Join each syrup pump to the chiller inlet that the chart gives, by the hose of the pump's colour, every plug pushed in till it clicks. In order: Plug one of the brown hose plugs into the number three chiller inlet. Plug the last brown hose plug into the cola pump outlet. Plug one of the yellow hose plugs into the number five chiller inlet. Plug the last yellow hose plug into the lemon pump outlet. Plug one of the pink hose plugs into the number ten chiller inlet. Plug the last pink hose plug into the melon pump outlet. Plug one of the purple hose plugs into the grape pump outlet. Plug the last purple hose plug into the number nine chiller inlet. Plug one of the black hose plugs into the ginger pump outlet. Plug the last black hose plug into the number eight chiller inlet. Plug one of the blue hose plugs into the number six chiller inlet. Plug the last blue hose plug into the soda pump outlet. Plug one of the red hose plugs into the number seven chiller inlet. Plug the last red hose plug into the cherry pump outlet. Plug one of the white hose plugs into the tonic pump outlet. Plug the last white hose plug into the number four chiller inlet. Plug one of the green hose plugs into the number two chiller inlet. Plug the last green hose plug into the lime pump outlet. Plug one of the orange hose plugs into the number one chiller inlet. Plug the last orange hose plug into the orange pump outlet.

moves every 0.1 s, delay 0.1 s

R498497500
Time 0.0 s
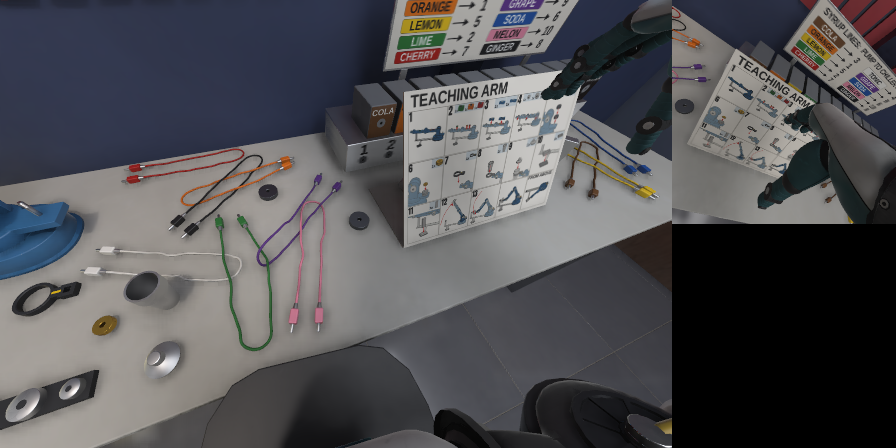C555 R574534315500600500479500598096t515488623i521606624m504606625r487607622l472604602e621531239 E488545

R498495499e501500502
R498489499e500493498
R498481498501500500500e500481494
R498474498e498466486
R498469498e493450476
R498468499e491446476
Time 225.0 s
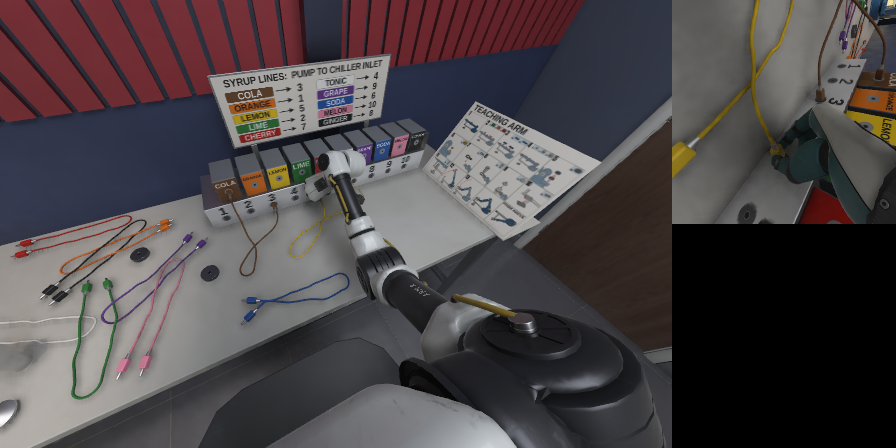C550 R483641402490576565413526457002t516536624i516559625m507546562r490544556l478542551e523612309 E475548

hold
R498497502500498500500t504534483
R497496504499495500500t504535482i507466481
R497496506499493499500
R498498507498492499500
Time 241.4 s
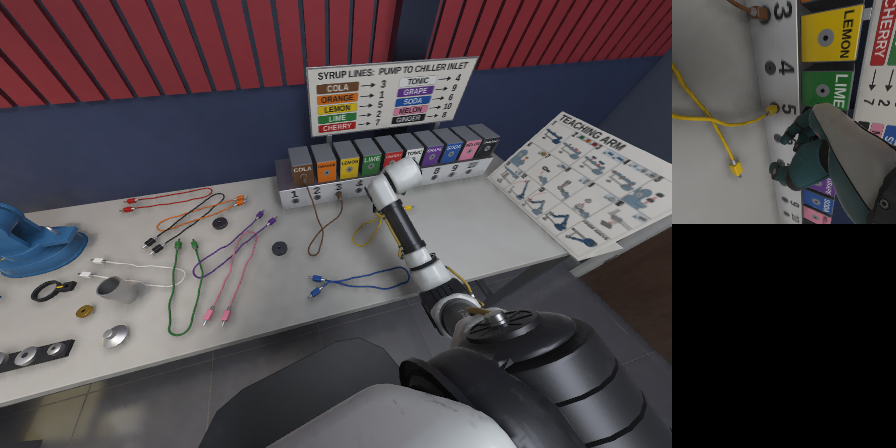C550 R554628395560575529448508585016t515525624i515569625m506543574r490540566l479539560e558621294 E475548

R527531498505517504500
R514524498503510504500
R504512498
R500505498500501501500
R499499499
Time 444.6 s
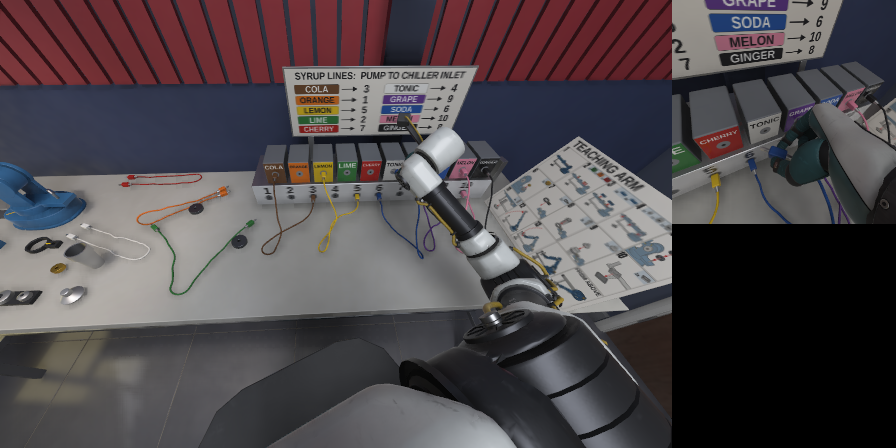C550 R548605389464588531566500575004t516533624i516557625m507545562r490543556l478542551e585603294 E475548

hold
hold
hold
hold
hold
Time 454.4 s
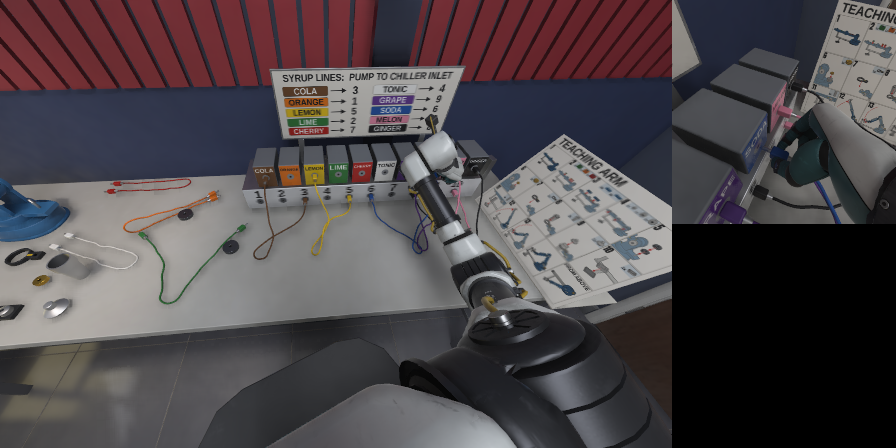C550 R582617402492588548599501514004t515532624i516557625m507545562r490543556l478542550e573608302 E475548

R498498505
R499498504
R499498503
R499498503
R499497503t503517495i503483494
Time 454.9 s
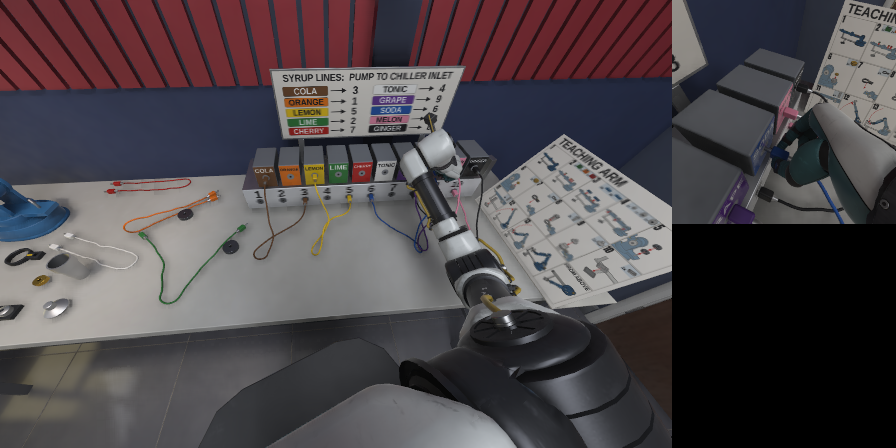C550 R582617405492588547599501515004t515533624i516557625m507545562r490543556l478542550e571607304 E475548

Rt504520493i504480492
R499498502t504523491i504477489
Rt505525490i503472486
Rt505528488i501469483
Rt507531485i504467481
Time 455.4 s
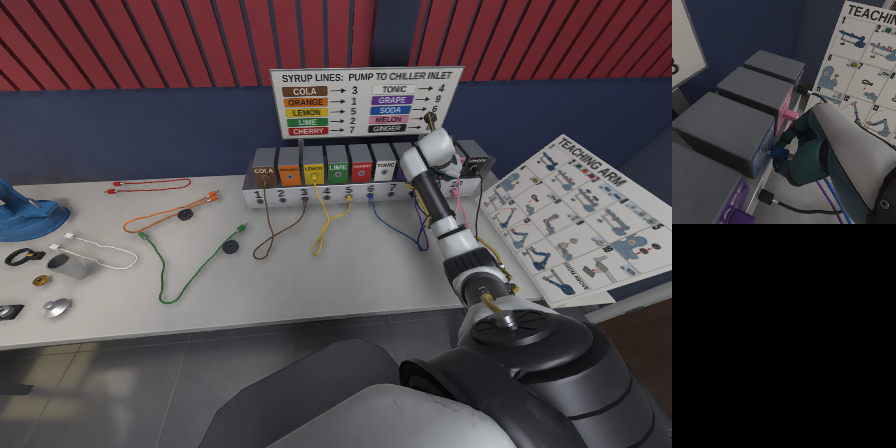C550 R582617405492588547599501515003t513534623i517557625m507545562r490543556l478542550e570607305 E475548

Rt508532485i506468482
hold
hold
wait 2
R496500502500502500500t509533484i507467481
R494500503500504500500i507466481
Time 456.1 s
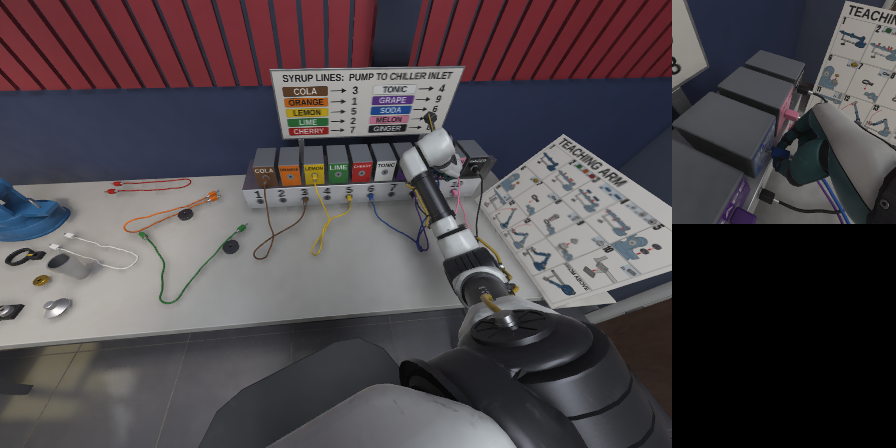C550 R582617405492588547599501515002t513534623i516557625m507545562r490543556l478542550e570607305 E475548

R493500505500505500500t509534483
R494500506500506500500
R495500506501506500500
R495500507501505501500
R494500508501504501500
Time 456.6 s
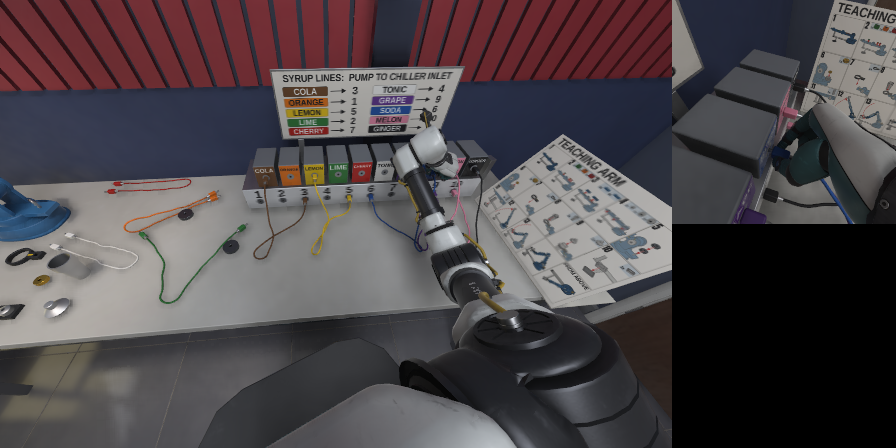C550 R581617407497588548600500506002t514534623i516558625m507545562r490543556l478542550e563608309 E475548

R494500508500503500500
R495500507500502500500t506532484i508464479
R495500507
hold
hold
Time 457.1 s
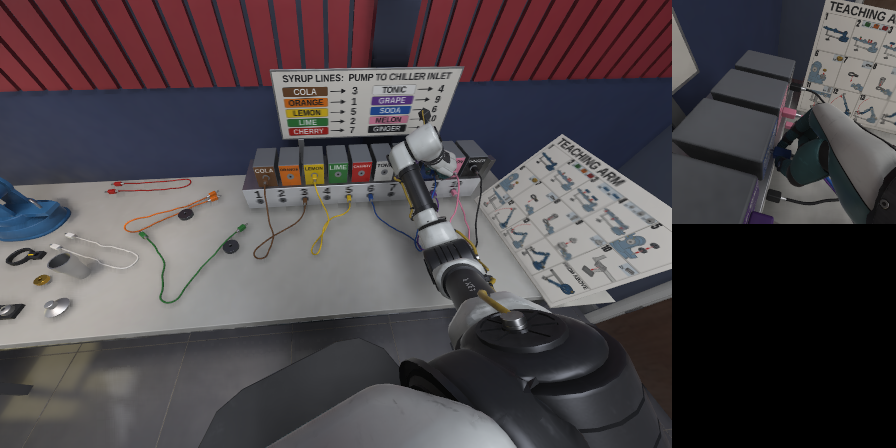C550 R581617408500588547600500500001t511536623i516559626m507545562r490543556l478542550e559607311 E475548

hold
R493501506501500501500
R492502507501501501500
R492502509501502500500
R492502510501503500500
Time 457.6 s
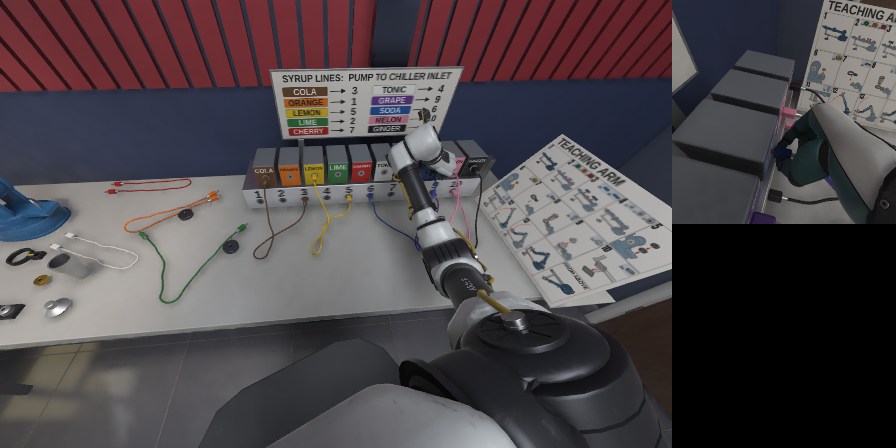C550 R580617408501588547600500498000t510537622i516559626m507545562r490543556l478542550e558607312 E475548

R491501510501503501500
R491501508500502501500
R492501508500501501500
R492501509501501501500
hold
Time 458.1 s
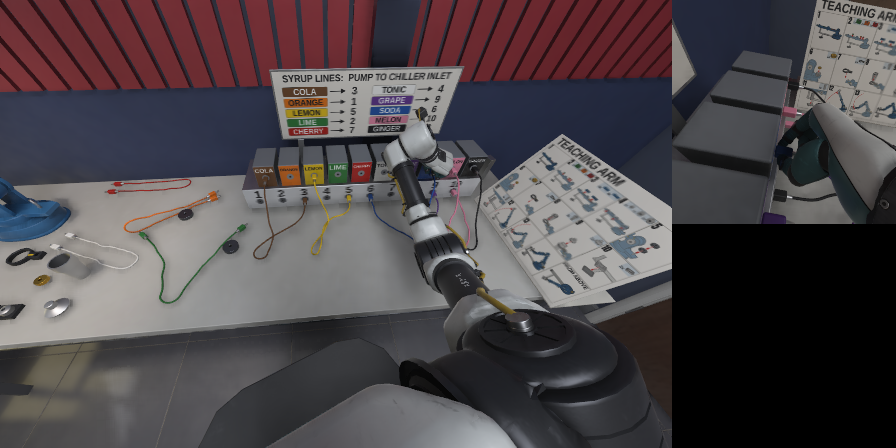C550 R580617410504588547600500492000t509539621i515561626m507545562r490543556l478542550e554605315 E475548

R492501508
hold
hold
R496500505501492501500t505514495i504478492
R499499503501485501500t500499500i500499500
R502498501500481501500t500498500i500502500
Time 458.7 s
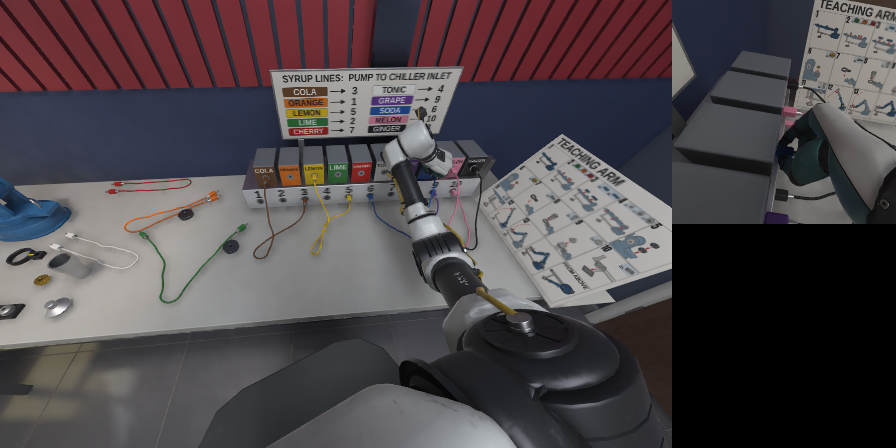C550 R580617410504588548600500492000t508540621i515562626m507545562r490543556l478542550e554606315 E475548

R503497499500483501500t501496500i500503500
R503497499501488500500t502491501i500507499m500500502r500499502l500499501
R501496500t505488502i500507499m500499507r500498506l501498505
R500490498t505491502i500507499m500499505r500499504l500499504
R500484494t504496502m500499507r500497504l501498504
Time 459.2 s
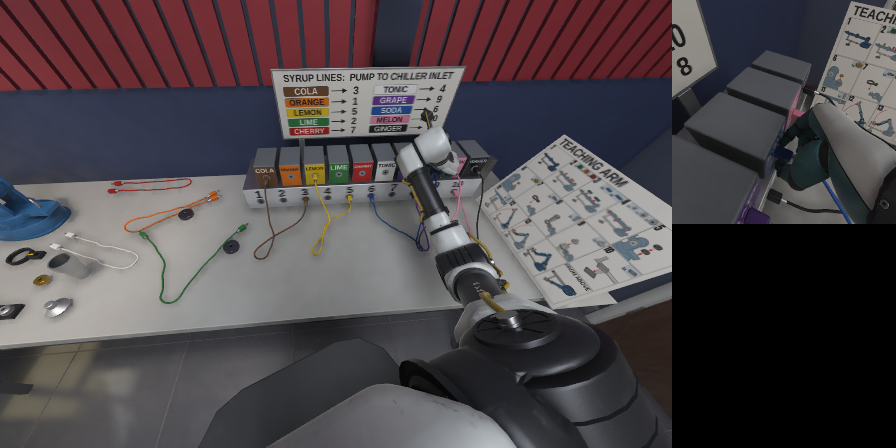C550 R581617408493588547599501515012t511529622i515567625m507544565r490542559l478540552e566607308 E475548

R501477490500500500500m500500505r500498503l501499504
R500472487499498500500i500498500m499500505r500499504l501499504
R495465486498491498500r500500502
R489461487496483496500m500500502r500500502
R480464492496475495500i500498500
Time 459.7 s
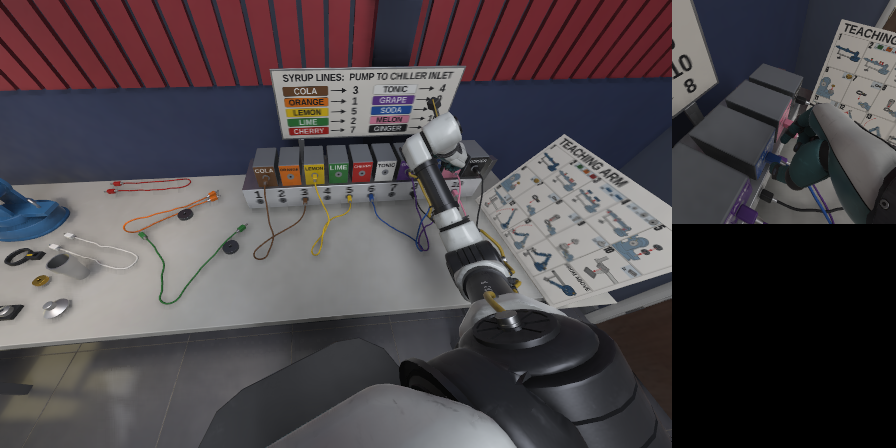C550 R581606404491588546598500519017t514525624i515570625m506543573r490540565l479539559e571604307 E475548

R472471498497471496500
R468480501498469496500
R468485501498469495500
R472492500499472495500
R477495499499477496500
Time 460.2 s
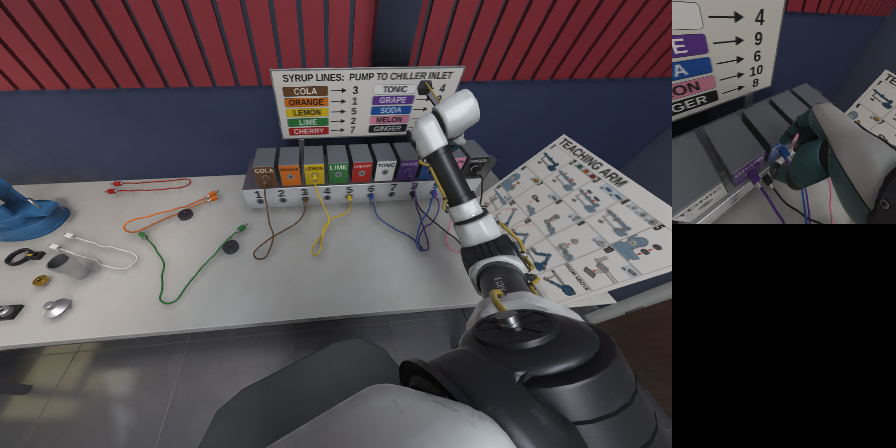C550 R568593402479592534578494563016t514525624i515569625m507543574r490540566l479539559e577599307 E475548

R487498498500486498500
hold
hold
hold
B502503502
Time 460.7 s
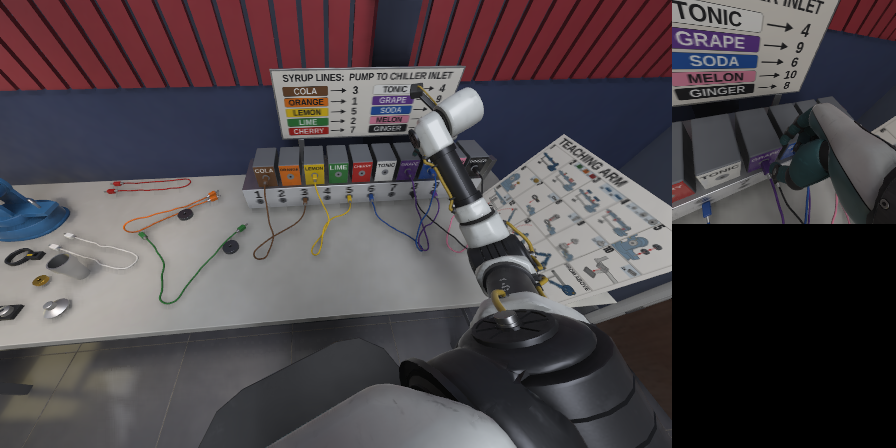C550 R561593402476593528562492578016t514525624i515569625m507543574r490540566l479539559e579598306 E475548

R499498499 B506512510
B512526520
R493497500500500499500 B519539530
B524549538
B526555543
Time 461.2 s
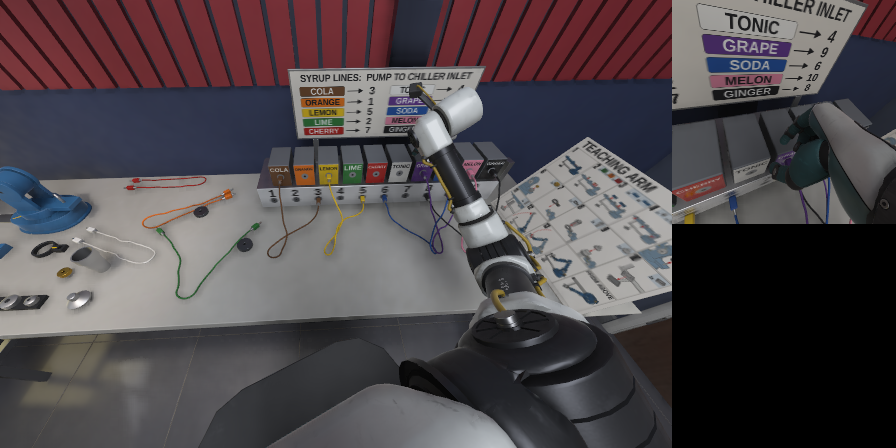C550 R560593402475593529562492578016t514525624i515569625m507543574r490540566l479539559e576598307 E475548

B526557544
B525554542
B523548538
B518537530
B512524519
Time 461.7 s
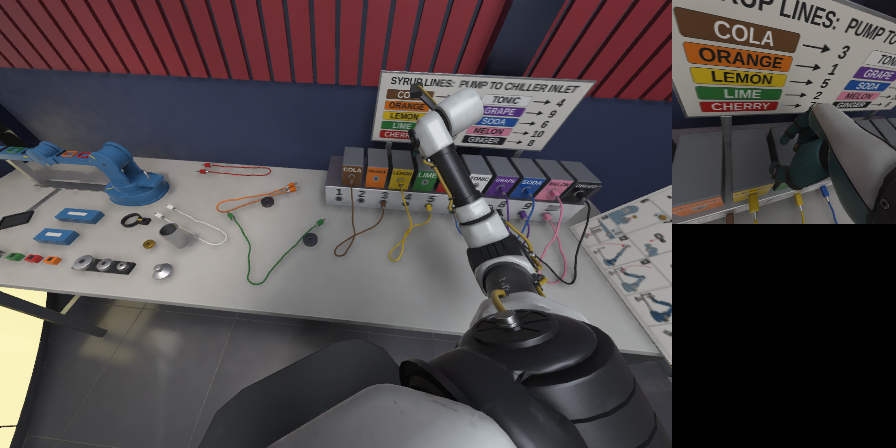C550 R562593402476593528562492578016t514525624i515569625m507543574r490540566l479539559e577598307 E475548

R504499498 B506512509
B506509508
B512515515
B522527525
B531538534
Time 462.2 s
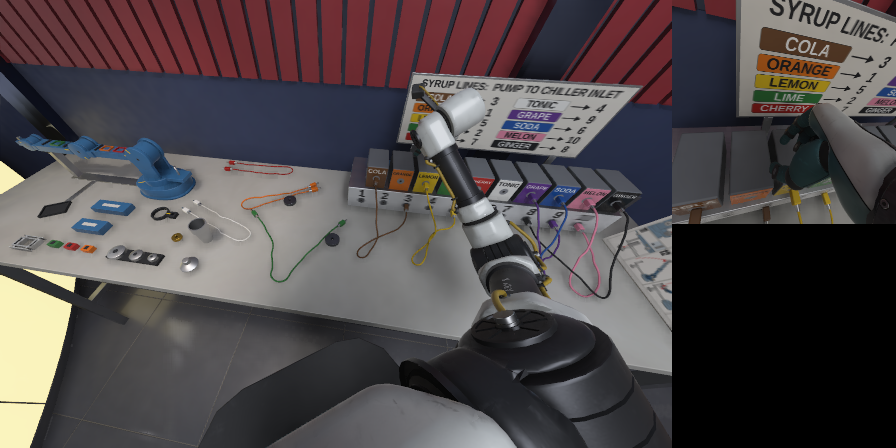C550 R562593402476593529562492578016t514525624i515569625m507543574r490540566l479539559e578597307 E475548

B537546542
B539550545
B538548544
B535544540
B529536534
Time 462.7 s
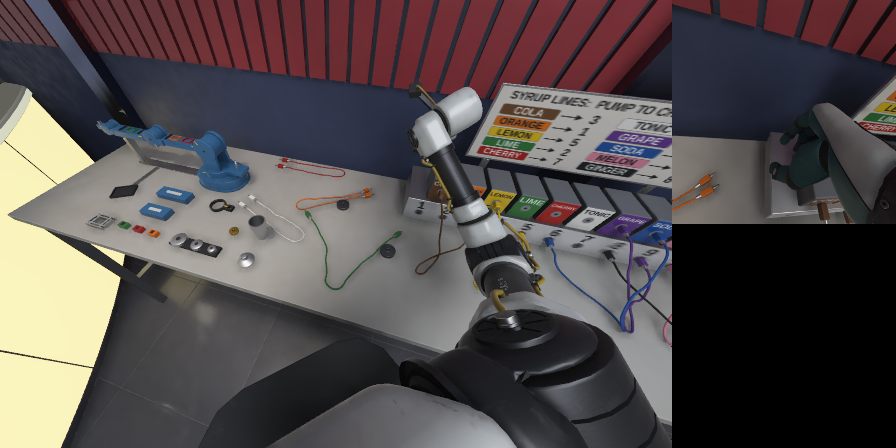C550 R561593402477593528562492578016t514525624i515569625m507543574r490540566l479539559e580598306 E475548

B521527525
B512514514
B507506507
B510507509
B519515517
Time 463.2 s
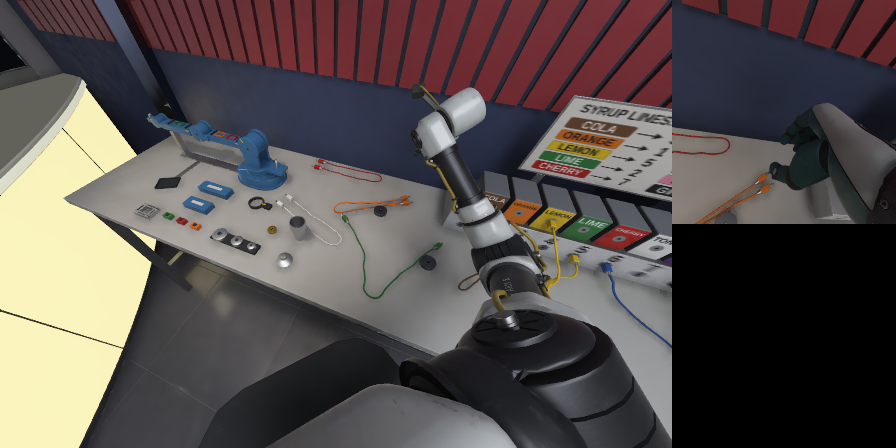C550 R563593402477593529562492578016t514525624i515569625m507543574r490540566l479539559e583597305 E475548

B530523526
B538529533
B543533538
B546536540
B545536540
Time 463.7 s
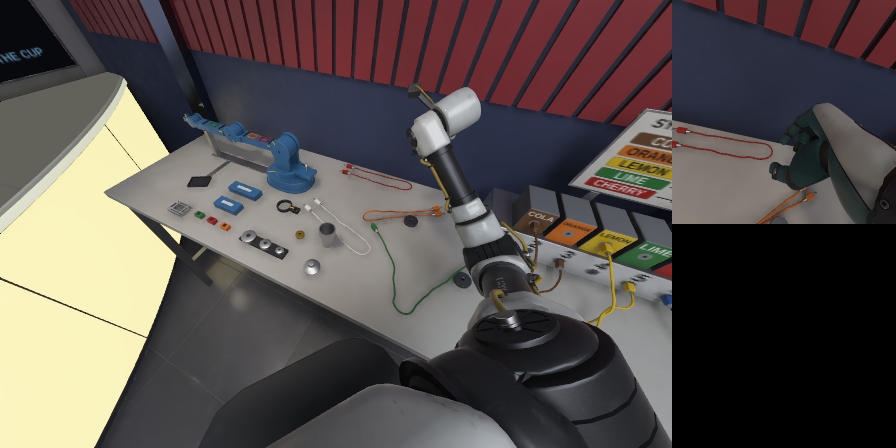C550 R560593402476593528562492578016t514525624i515569625m507543574r490540566l479539559e578599307 E475548

B541532536
B535527532
B528521525
B518514516
hold
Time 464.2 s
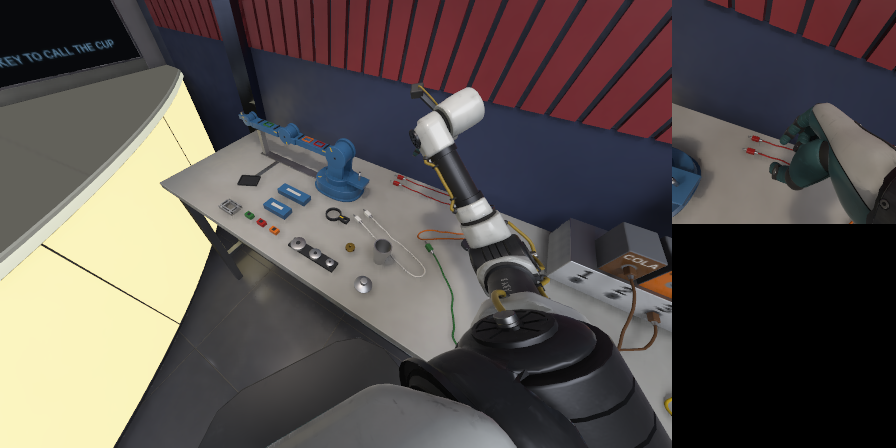C550 R562593402476593528562492578016t514525624i515569625m507543574r490540566l479539559e582597305 E475548

hold
hold
hold
hold
hold
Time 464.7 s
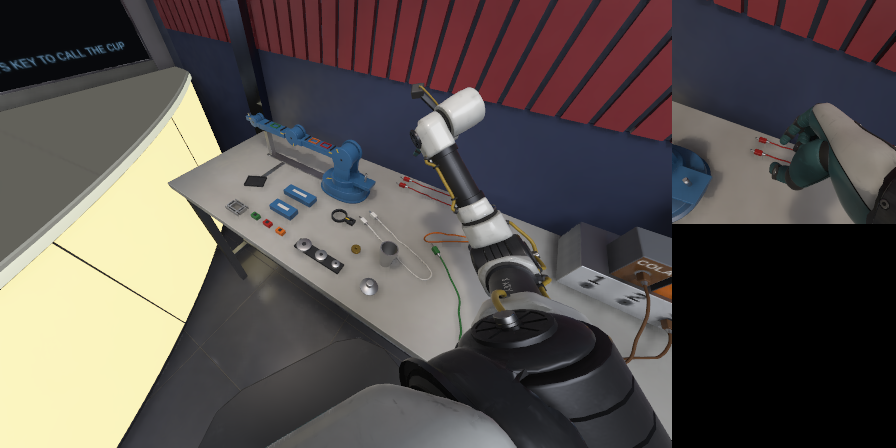C550 R562593402476593529562492578016t514525624i515569625m507543574r490540566l479539559e579597307 E475548

hold
hold
hold
R501510505499498501500
R501524513499496502500
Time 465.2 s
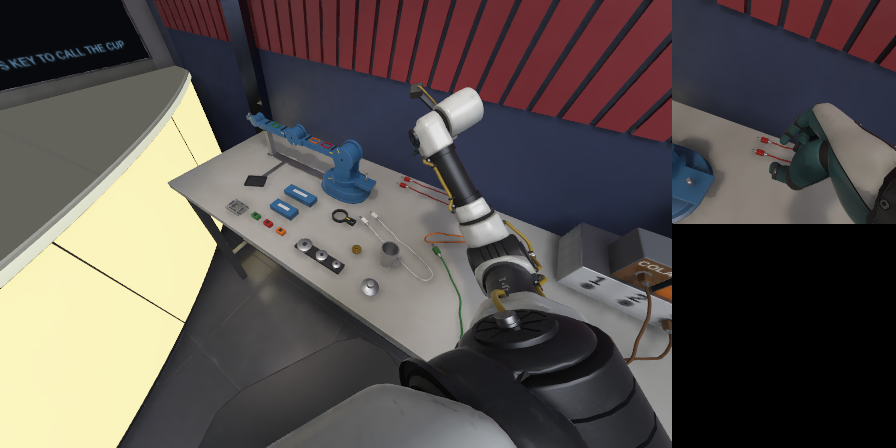C550 R562593402476593528562492578016t514525624i515569625m507543574r490540566l479539559e579598306 E475548

R503542521498494503500
R504551525499493505500
R506558526501493506500
R506558525504495507500
R508558524506497508500
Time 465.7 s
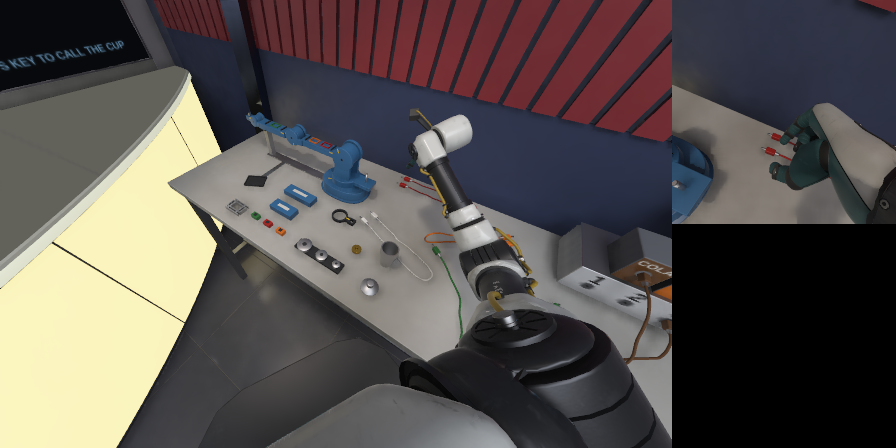C550 R563614412467592524554498584016t514525624i515569625m507543574r490540566l479539559e576602305 E475548

R509557522506499510500
R510545517505502510500
R508529512504505509500
R505512506503504506500
hold
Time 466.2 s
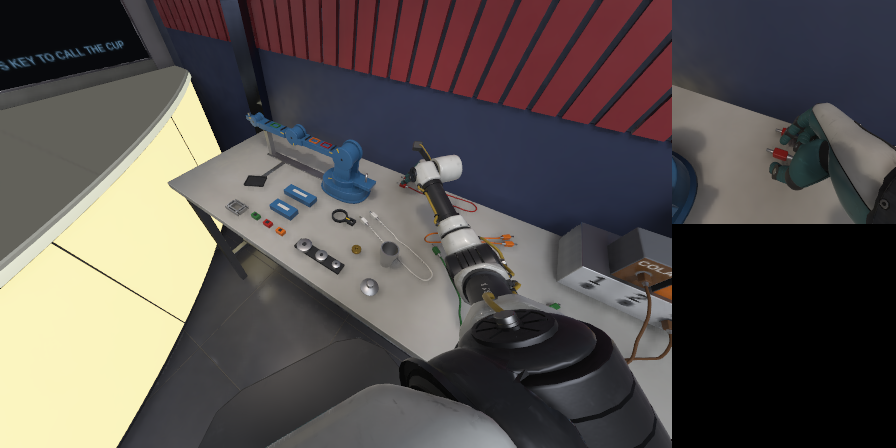C550 R567637422454584529553499585016t514525624i515568625m507543574r490540566l479539559e570605306 E475548

hold
hold
hold
R499498499
R499499500
R502505503500499500500
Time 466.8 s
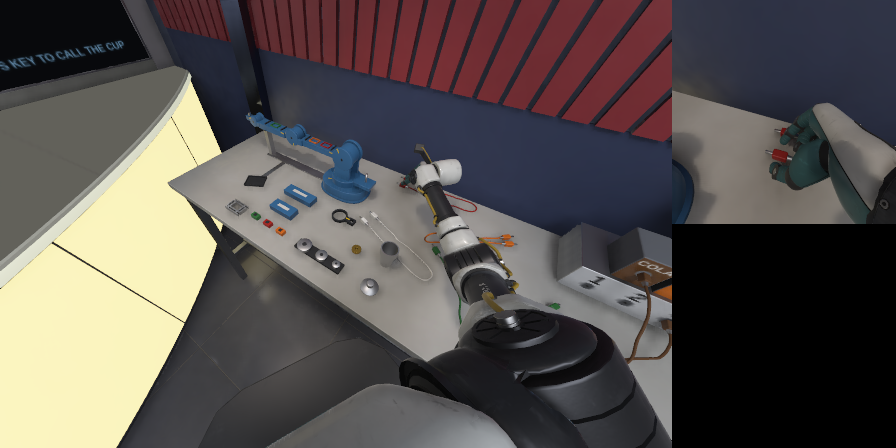C550 R568640424452582532555500583016t514525624i515568625m507543574r490540566l479539559e570606306 E475548

R504511506
R503514505500499500500
R500514501
R500510498
R500505498
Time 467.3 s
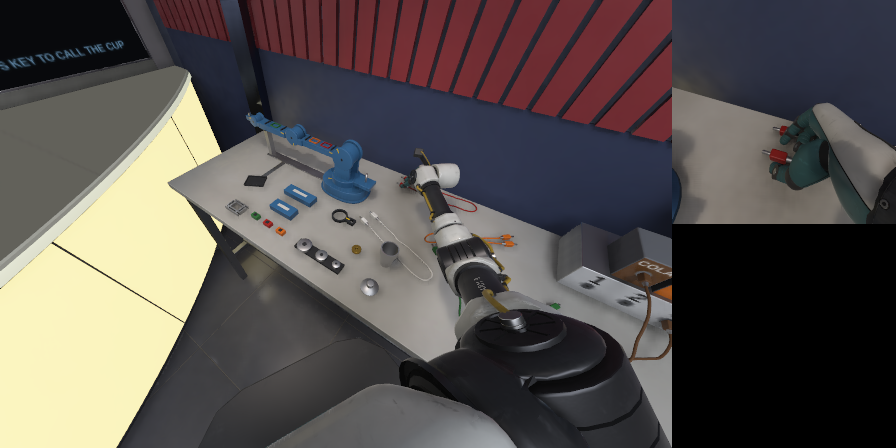C550 R569646426451582531554501584016t514525624i515568625m507543574r490540566l479539559e566604309 E475548

R500501498
hold
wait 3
R498499499
hold
hold
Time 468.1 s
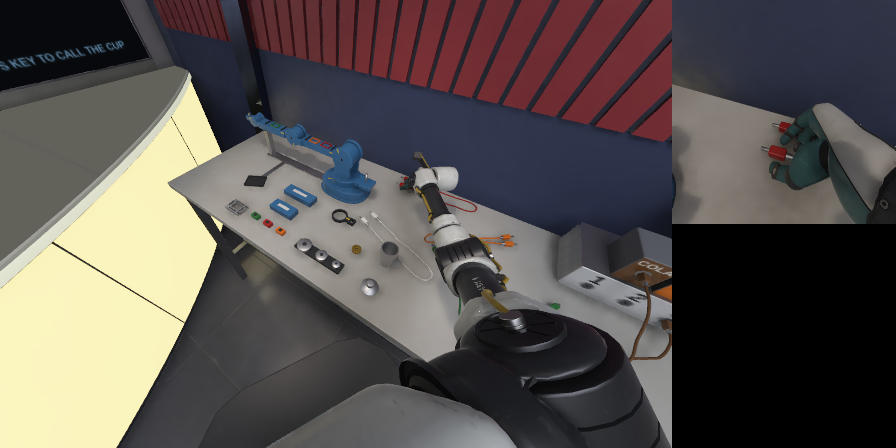C550 R569648426452582531554500584016t515526624i515568625m507543574r490540566l479539559e565604310 E475548

Rt500499500
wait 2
Rt500504500i500497500
hold
Rt500504500i500496500
Rt499504500i500496500
Rt499504500
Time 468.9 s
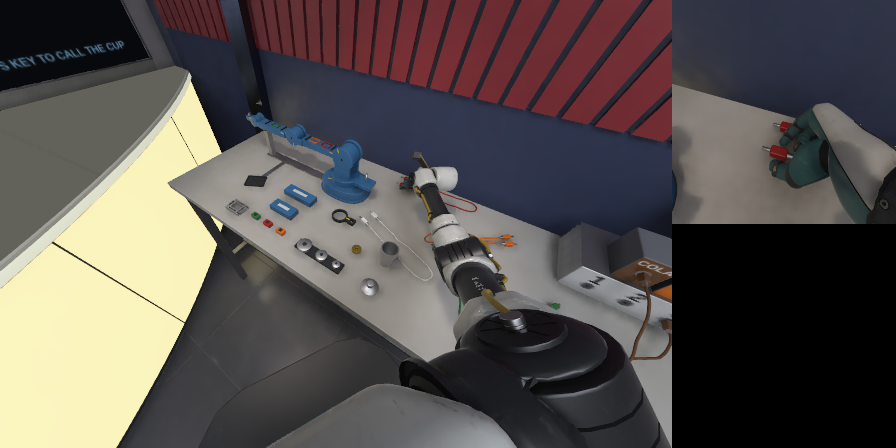C550 R569648426452582531554500584011t516529624i515566625m507543574r490540566l479539559e565604310 E475548

Rt499504500i500496500
Rt499505500i500496500
Rt499505500i501496500
Rt498505499i500498500
Rt500512496i502489496m500500499r500501499
